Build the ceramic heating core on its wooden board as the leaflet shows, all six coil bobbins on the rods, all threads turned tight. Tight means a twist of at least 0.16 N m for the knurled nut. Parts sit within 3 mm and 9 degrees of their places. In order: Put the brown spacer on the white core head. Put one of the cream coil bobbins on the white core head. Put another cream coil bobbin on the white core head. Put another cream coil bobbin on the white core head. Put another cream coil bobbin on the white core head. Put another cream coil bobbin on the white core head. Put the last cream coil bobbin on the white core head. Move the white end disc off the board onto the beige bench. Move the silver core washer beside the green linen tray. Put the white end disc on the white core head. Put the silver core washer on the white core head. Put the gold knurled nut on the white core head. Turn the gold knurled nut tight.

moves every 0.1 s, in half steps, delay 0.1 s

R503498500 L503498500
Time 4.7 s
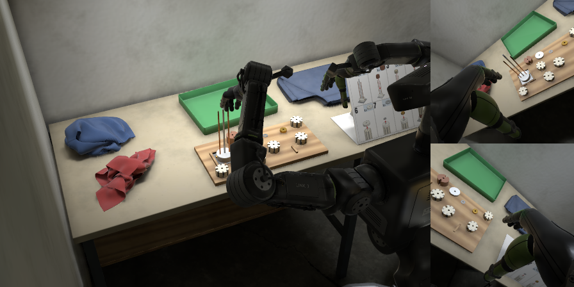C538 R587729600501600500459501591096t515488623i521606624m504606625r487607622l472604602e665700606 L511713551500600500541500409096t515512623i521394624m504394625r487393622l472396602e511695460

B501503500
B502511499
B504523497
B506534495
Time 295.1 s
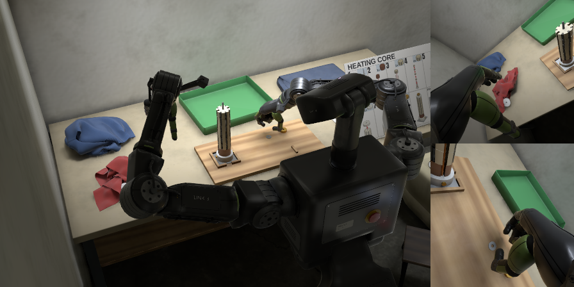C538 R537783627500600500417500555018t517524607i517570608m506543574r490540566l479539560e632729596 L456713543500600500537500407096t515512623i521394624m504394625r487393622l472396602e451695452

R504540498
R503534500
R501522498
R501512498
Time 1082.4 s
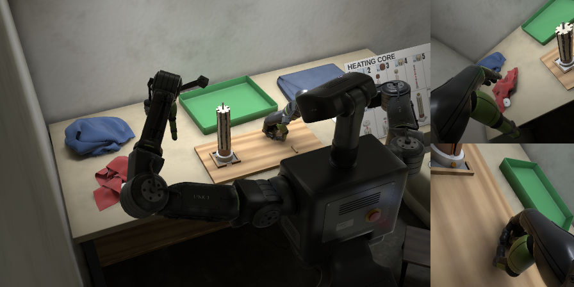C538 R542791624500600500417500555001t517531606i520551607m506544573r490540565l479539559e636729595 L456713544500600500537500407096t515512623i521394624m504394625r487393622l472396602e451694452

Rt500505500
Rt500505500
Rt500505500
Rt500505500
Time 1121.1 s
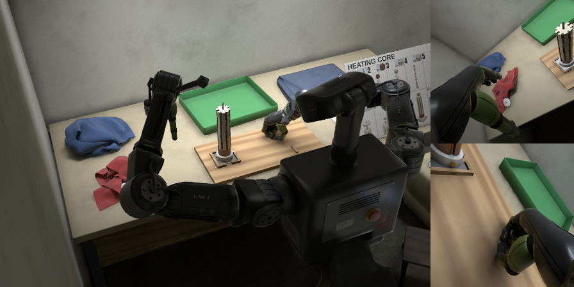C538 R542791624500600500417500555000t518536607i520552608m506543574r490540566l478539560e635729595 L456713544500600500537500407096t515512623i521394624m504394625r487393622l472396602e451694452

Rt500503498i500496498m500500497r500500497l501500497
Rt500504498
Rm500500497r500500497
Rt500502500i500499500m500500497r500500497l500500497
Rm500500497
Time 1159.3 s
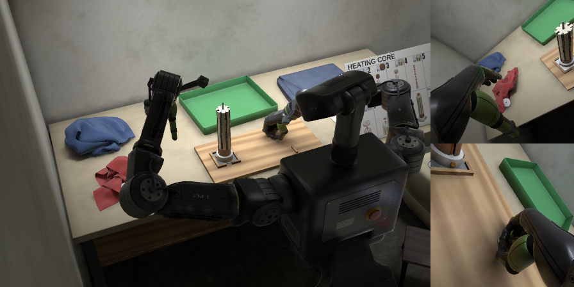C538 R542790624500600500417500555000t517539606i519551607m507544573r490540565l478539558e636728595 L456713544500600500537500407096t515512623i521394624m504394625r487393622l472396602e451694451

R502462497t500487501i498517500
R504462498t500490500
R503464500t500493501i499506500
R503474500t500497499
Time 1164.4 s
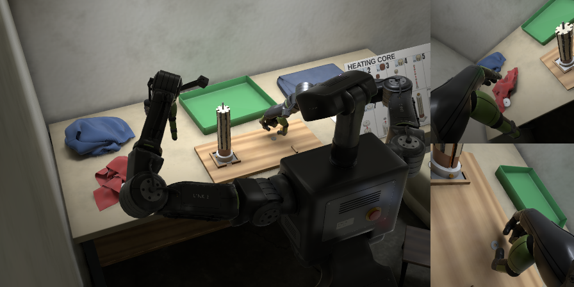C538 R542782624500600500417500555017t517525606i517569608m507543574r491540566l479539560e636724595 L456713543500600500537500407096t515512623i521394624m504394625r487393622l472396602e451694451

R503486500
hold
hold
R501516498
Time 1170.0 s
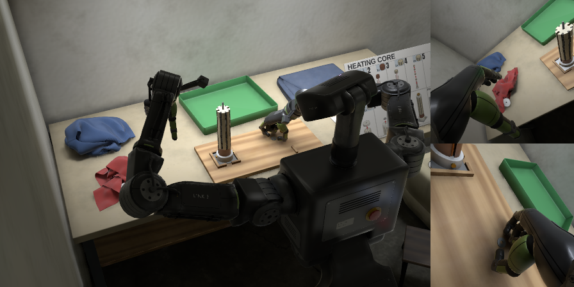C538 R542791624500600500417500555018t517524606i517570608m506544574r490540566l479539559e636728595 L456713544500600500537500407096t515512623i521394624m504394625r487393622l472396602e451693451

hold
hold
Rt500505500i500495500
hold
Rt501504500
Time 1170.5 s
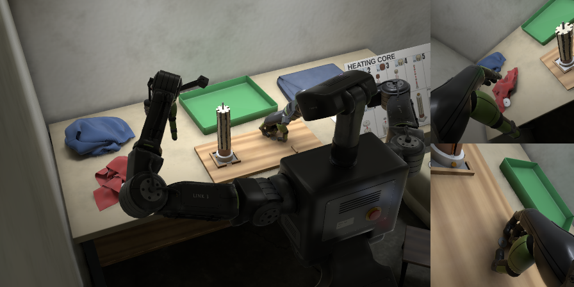C538 R542791624500600500417500555015t517526606i517568608m506544574r490540566l479539559e636728595 L456713544500600500537500407096t515512623i521394624m504394625r487393622l472396602e451693451

Rt501502500i501495500
Ri501495500
Rt500501500i501495500
Rt500503500i501495500
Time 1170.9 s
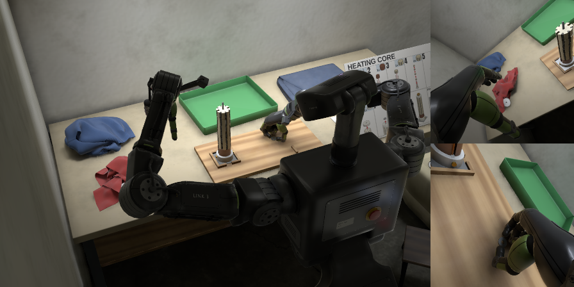C538 R542791624500600500417500555009t518529606i518562608m506544574r490540566l479539559e636728595 L456713544500600500537500407096t515512623i521394624m504394625r487393622l472396602e451693451

Rt500503500i500495500
Rt500504500i500495500
Rt500504500i500495500
Ri501495500
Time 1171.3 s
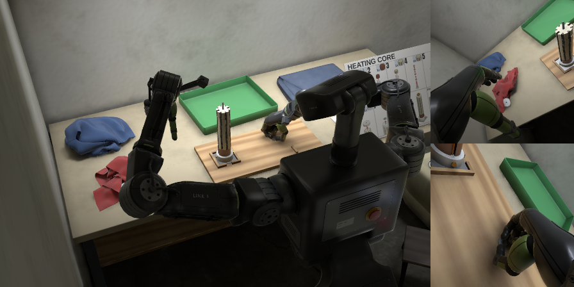C538 R542791624500600500417500555002t518533606i518557608m506544574r490540566l479539559e636728595 L456713544500600500537500407096t515512623i521394624m504394625r487393622l472396602e451693451

Rt500503500i501495500
Rt500501500
Rt500501499i500498499
Rt500503498i500496498m500500497r500500497l500500497
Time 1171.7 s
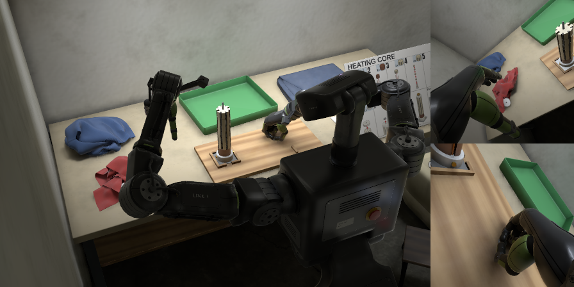C538 R542791624500600500417500555000t518536606i519551608m506544574r490540566l479539559e636728595 L456713544500600500537500407096t515512623i521394624m504394625r487393622l472396602e451693451

Rt500504498
Rm500500497l501500497
Rt500502500i500499500m500500497r500500497l501501498
Rm500500497l500501498
R503496500
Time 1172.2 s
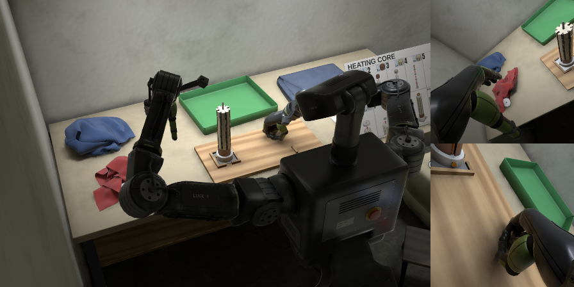C538 R542791624500600500417500555000t517538605i519550607m506544570r491540562l479539556e636728595 L456713544500600500537500407096t515512623i521394624m504394625r487393622l472396602e451693451

R503486500t500498500i499504500m500499500r499500500l500500501
R503472500t500493499i498513500m500500502r500500502
R501464498t499489500i498516500m500501504r500500504l500500502
R501462498t500488502i498516500m500501504r500500504l500500502
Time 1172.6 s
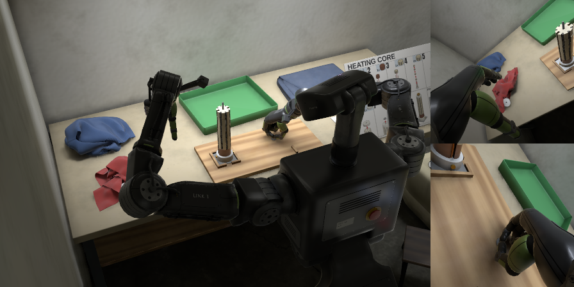C538 R542789624500600500417500555000t517536606i519554607m507543569r490540561l479540556e636727595 L456713544500600500537500407096t515512623i521394624m504394625r487393622l472396602e451693451

R503462500m500500502r500500502
R504468498t500496500m500500502r500500502l500500502
R503480500
hold
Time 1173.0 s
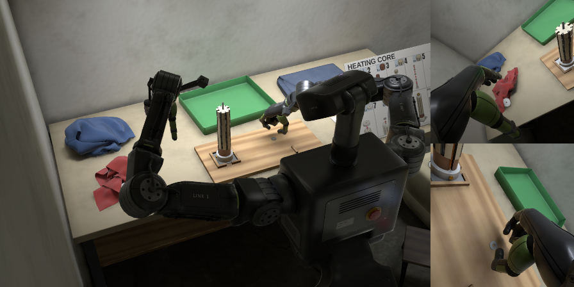C538 R542781624500600500417500555017t517525607i517569608m507544573r490540565l478540558e637724595 L456713544500600500537500407096t515512623i521394624m504394625r487393622l472396602e451693451

R501498498t500499500l500499501
hold
R501502498
R503516500
R503530500l501500500
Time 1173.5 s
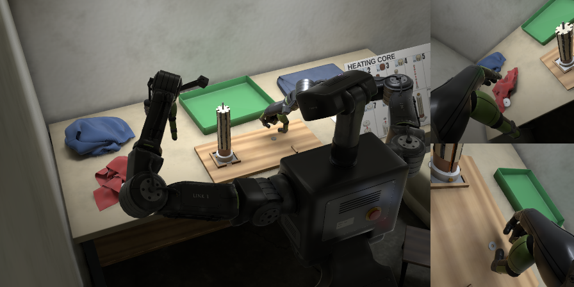C538 R541781624500600500417500555018t517524606i517570608m507544574r490540566l478539559e636724595 L456713543500600500537500407096t515512623i521394624m504394625r487393622l472396602e451693451

R503538500
R503538500
R503528500
R502518497e496500502
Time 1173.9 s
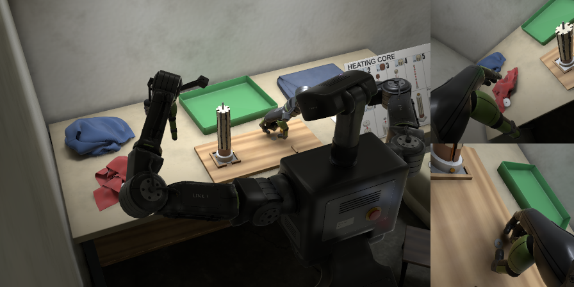C538 R542789624500600500417500555018t517524606i517570608m507544574r490540566l479539559e636728595 L456713544500600500537500407096t515512623i521394624m504394625r487393622l472396602e451693451

R502508497e497494500
hold
hold
hold
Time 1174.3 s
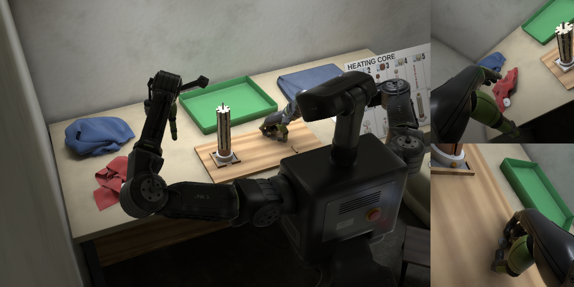C538 R542791624500600500417500555018t517524606i517570608m507544574r490540566l479539559e636728595 L456713543500600500537500407096t515512623i521394624m504394625r487393622l472396602e451694451

Rt500505500i500495500
hold
hold
Ri500495500
Rt500501500i500495500
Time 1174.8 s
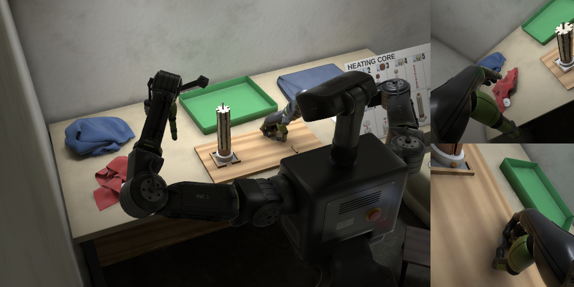C538 R542791624500600500417500555012t517528606i517565608m507544574r490540566l479539559e636728595 L456713544500600500537500407096t515512623i521394624m504394625r487393622l472396602e451694451

Rt500502500
Rt500503500i500495500
Rt500504500i500495500
Ri501495500
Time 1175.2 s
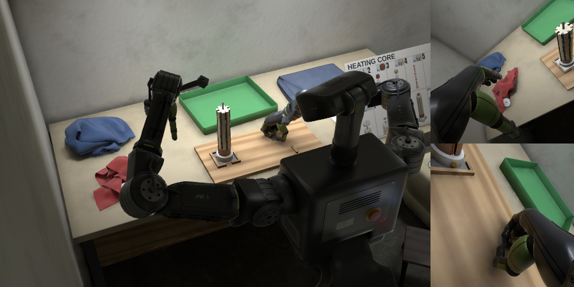C538 R542791624500600500417500555007t517530606i518561608m507544574r490540566l479539559e636728595 L456713544500600500537500407096t515512623i521394624m504394625r487393622l472396602e451694451

Rt501504500i501495500
Ri501495500
Rt500503500i500495500
Rt500503500
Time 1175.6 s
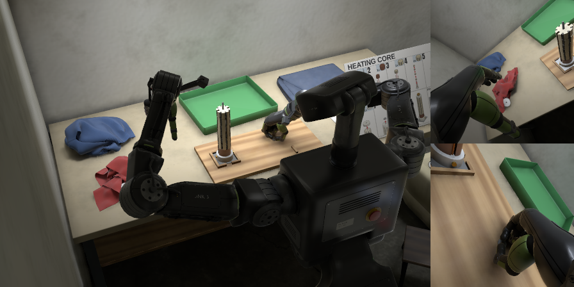C538 R542791624500600500417500555000t518534607i519554608m507544574r490540566l479539559e636728595 L456713544500600500537500407096t515512623i521394624m504394625r487393622l472396602e451694451

Rt500503500
Rt500504500
Rt500504500
Rt500505500
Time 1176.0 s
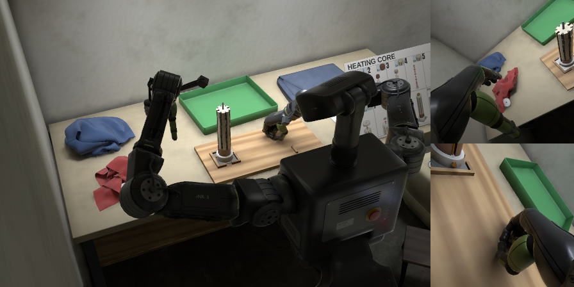C538 R542791624500600500417500555000t518539607i519551608m507544574r490540566l479539559e636728595 L456713544500600500537500407096t515512623i521394624m504394625r487393622l472396602e451694451

Rt500501499i500499499
Rt500502498i500497498m500500498r500500498l500500499
R503496500t501503498i501496498l500500498
R503486500t500499499i500502499
R503472500t500491500i499512500m500499501r499500500l500500501
R501464498t499485500i498516500m500500502r500500502
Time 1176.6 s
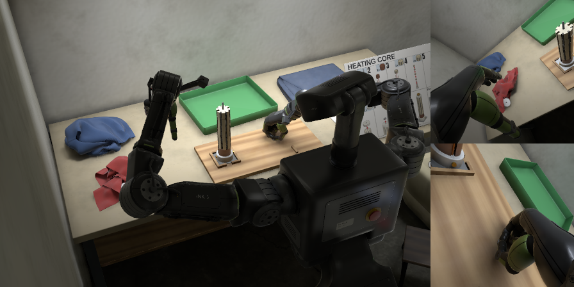C538 R542790624500600500417500555000t518539606i519552607m507544572r490540564l479539558e636727595 L456713544500600500537500407096t515512623i521394624m504394625r487393622l472396602e451694451

R501460498t500488500i498516501
R503464500t500491501r500500501
R503468500t500496500i499504500
R503480500
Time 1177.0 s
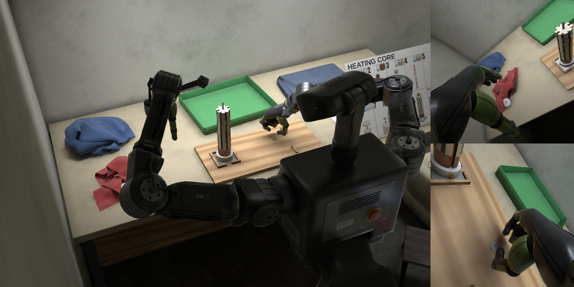C538 R542783624500600500417500555016t517526606i517569608m507544574r490540566l479539559e636724595 L456713543500600500537500407096t515512623i521394624m504394625r487393622l472396602e451694451

hold
hold
hold
R501516498
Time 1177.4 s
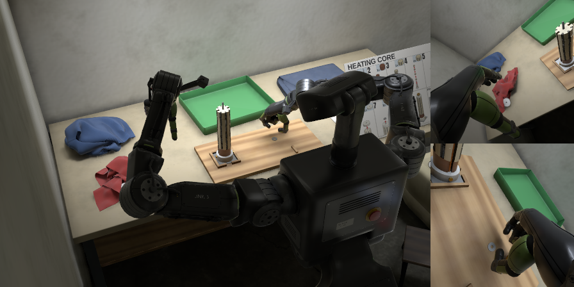C538 R542781624500600500417500555018t517524606i517570608m507544574r490540566l479539559e637723595 L456713544500600500537500407096t515512623i521394624m504394625r487393622l472396602e451694451

R504532498
R504540498
R506538499
R504530498
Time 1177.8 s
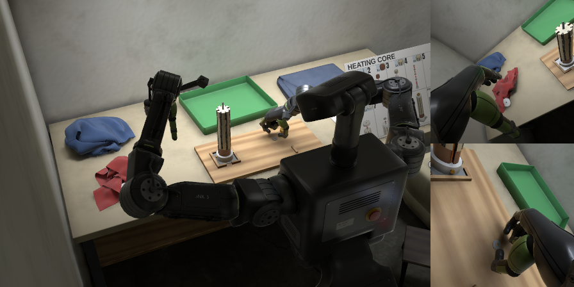C538 R542787624500600500417500555018t517524606i517570608m507544574r490540566l479539559e636726595 L456713544500600500537500407096t515512623i521394624m504394625r487393622l472396602e451694451

R503518500
R501508498
hold
hold
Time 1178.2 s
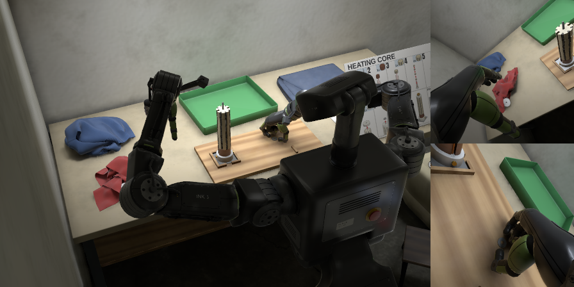C538 R542791624500600500417500555018t517524606i517570608m507544574r490540566l479539559e636729595 L456713544500600500537500407096t515512623i521394624m504394625r487393622l472396602e451694451

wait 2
Rt500505500i500495500
hold
Ri500495500
Ri501495500
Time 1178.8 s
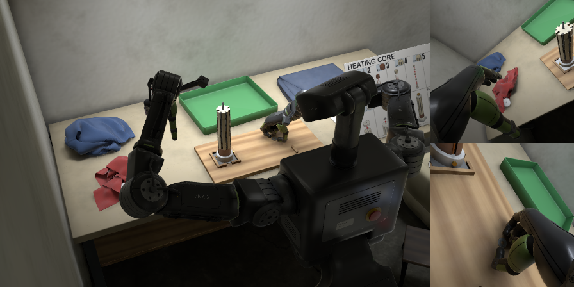C538 R542791624500600500417500555012t517528606i517565608m507544574r490540566l479539559e636729595 L456713544500600500537500407096t515512623i521394624m504394625r487393622l472396602e451694451

Rt500501500i500495500
Rt501502500i501495500
Rt500503500i500495500
Rt500504500i501495500
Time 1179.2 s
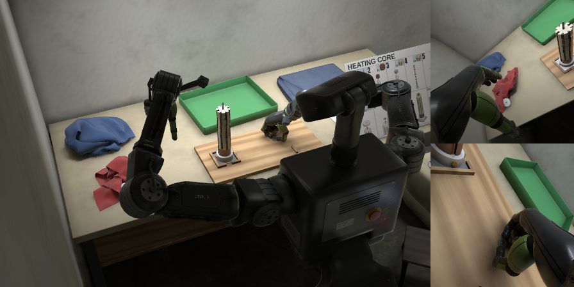C538 R542791624500600500417500555007t518530606i518560608m507544574r490540566l479539559e636729595 L456713544500600500537500407096t515512623i521394624m504394625r487393622l472396602e451694451

Rt500504500i501495500
Rt500504500i501495500
Rt500503500i500495500
Rt500503500i500496500
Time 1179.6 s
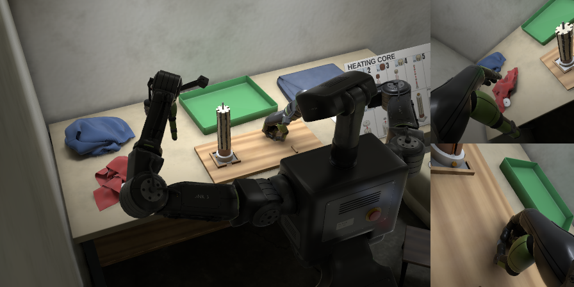C538 R542791624500600500417500555000t517534606i519554608m507544574r490540566l479539559e636729595 L456713544500600500537500407096t515512623i521394624m504394625r487393622l472396602e451694451

Rt500503500
Rt500500499i500498499
Rt501503498i501496498m500500497r500500497l500500498
Rl501500497
